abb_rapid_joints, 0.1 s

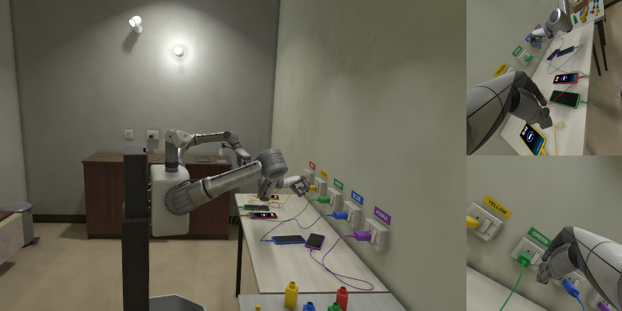R joints 113 46 -117 117 22 -85 129, 735 -89 196, 69 -14 -71, 69 -15 71, 0, tips 18 41 122, 19 62 124, 7 47 80, -11 43 71. L joints 76 100 -56 113 131 -62 -29, 540 368 204, 4 -8 -100, -50 86 -9, 0, tips 18 -40 122, 19 -62 124, 7 -47 80, -11 -44 72. Torso joints 516. Base. Camera -87 -1486 690, 28 94 -19, 96 -28 4
T_ROB_R: MoveAbsJ [113.3,46.2,-117.5,117.0,22.0,-85.4,129.3], vmax, fine, tool0;
T_ROB_R: g_MoveTo 0.0;
T_ROB_R: Set_thumb [18.0,40.7,122.1];
T_ROB_R: Set_index [18.9,61.8,124.0];
T_ROB_R: Set_middle [6.7,46.8,79.8];
T_ROB_R: Set_ring [-10.5,43.2,71.2];
T_ROB_L: MoveAbsJ [76.4,100.3,-56.1,112.9,130.6,-62.3,-28.6], vmax, fine, tool0;
T_ROB_L: g_MoveTo 0.0;
T_ROB_L: Set_thumb [18.0,-40.4,122.4];
T_ROB_L: Set_index [19.0,-61.5,124.1];
T_ROB_L: Set_middle [6.8,-46.9,80.3];
T_ROB_L: Set_ring [-10.8,-43.6,71.6];
Set_torso [515.6];
Set_base [0.0,0.0,0.0];

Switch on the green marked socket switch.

T_ROB_R: MoveAbsJ [113.3,46.1,-117.5,116.8,22.1,-85.4,129.3], vmax, fine, tool0;
T_ROB_R: Set_thumb [17.9,40.5,122.2];
T_ROB_R: Set_index [18.7,61.4,123.5];
T_ROB_R: Set_middle [6.7,47.0,80.4];
T_ROB_R: Set_ring [-10.5,43.3,71.1];
T_ROB_L: MoveAbsJ [76.3,100.2,-56.1,112.8,130.7,-62.3,-28.8], vmax, fine, tool0;
T_ROB_L: g_MoveTo 0.2;
T_ROB_L: Set_thumb [18.5,-40.4,122.5];
T_ROB_L: Set_index [18.9,-61.0,123.9];
T_ROB_L: Set_middle [6.7,-47.1,80.8];
T_ROB_L: Set_ring [-10.8,-43.6,71.8];
Set_base [-7.4,-41.7,0.1];
